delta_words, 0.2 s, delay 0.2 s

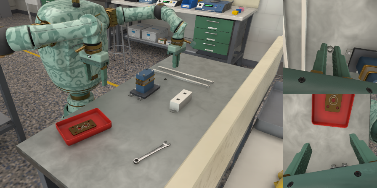R -179 418 808, 0 100 0, -83 0 56, 74. L 189 508 1161, 1 100 0, -65 0 -76, 12. Base. Camera 629, 0 51 86, 100 0 0

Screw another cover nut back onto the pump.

R right 0 L left 59 up 25 near 26 ccw 48 close 12 B500500500
